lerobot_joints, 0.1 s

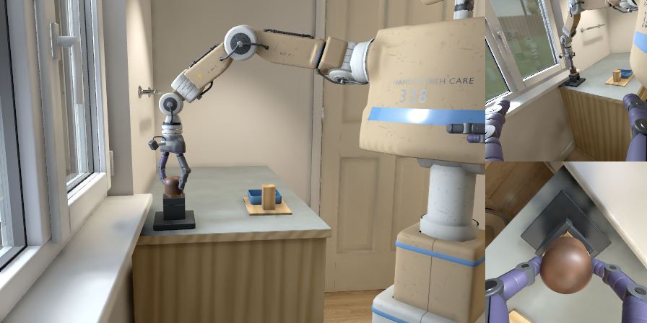R joints -65 135 -29 62 15 44 -138, 334 -669 123, 0 0 -100, 13 -99 0, 48, tips 0 -32 146, 0 32 146. L joints 3 37 8 136 -66 22 137, 270 106 322, 11 -99 -7, -98 -10 -18, 126, tips 0 75 146, 0 -74 147. Torso joints 537. Base. Camera 1037 348 389, -69 -71 -16, -72 70 0
{"right_j1.pos": -64.6, "right_j2.pos": 134.6, "right_j3.pos": -29.0, "right_j4.pos": 62.0, "right_j5.pos": 14.8, "right_j6.pos": 44.3, "right_j7.pos": -138.4, "right_grip.pos": 38, "right_thumb_x.pos": 0.0, "right_thumb_y.pos": -32.3, "right_thumb_z.pos": 145.7, "right_index_x.pos": 0.0, "right_index_y.pos": 32.1, "right_index_z.pos": 146.2, "left_j1.pos": 2.8, "left_j2.pos": 37.0, "left_j3.pos": 7.9, "left_j4.pos": 136.3, "left_j5.pos": -65.6, "left_j6.pos": 22.1, "left_j7.pos": 137.0, "left_grip.pos": 100, "left_thumb_x.pos": 0.0, "left_thumb_y.pos": 74.6, "left_thumb_z.pos": 146.0, "left_index_x.pos": 0.0, "left_index_y.pos": -74.1, "left_index_z.pos": 146.5, "t1.pos": 536.5, "forward.pos": 0.0, "left.pos": 0.0, "turn_left.pos": 0.0}

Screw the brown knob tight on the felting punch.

{"right_j1.pos": -62.6, "right_j2.pos": 132.7, "right_j3.pos": -23.6, "right_j4.pos": 63.1, "right_j5.pos": 4.6, "right_j6.pos": 44.1, "right_j7.pos": -118.8, "right_grip.pos": 26, "right_thumb_x.pos": 0.0, "right_thumb_y.pos": -8.6, "right_thumb_z.pos": 137.8, "right_index_x.pos": 0.0, "right_index_y.pos": -2.9, "right_index_z.pos": 134.2, "left_j1.pos": 2.8, "left_j2.pos": 37.0, "left_j3.pos": 7.9, "left_j4.pos": 136.3, "left_j5.pos": -65.6, "left_j6.pos": 22.1, "left_j7.pos": 137.0, "left_grip.pos": 100, "left_thumb_x.pos": 0.0, "left_thumb_y.pos": 74.6, "left_thumb_z.pos": 146.0, "left_index_x.pos": 0.0, "left_index_y.pos": -74.1, "left_index_z.pos": 146.5, "t1.pos": 536.5, "forward.pos": 0.1, "left.pos": 0.0, "turn_left.pos": 0.0}
